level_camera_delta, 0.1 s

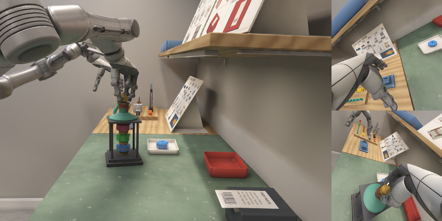R -142 132 954, 0 100 0, 50 0 87, 28, tips 15 30 134, 26 73 136, 6 74 135, -11 47 60. L -269 144 1322, 0 100 0, -92 0 -39, 104, tips 9 10 133, 25 -112 135, 6 -113 135, -11 -113 131. Base. Camera 360, 1 18 98, 100 -3 0

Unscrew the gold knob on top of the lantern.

R500501500500529500506t499495500i500505500m500505500r500500500 L500500500 B500500500
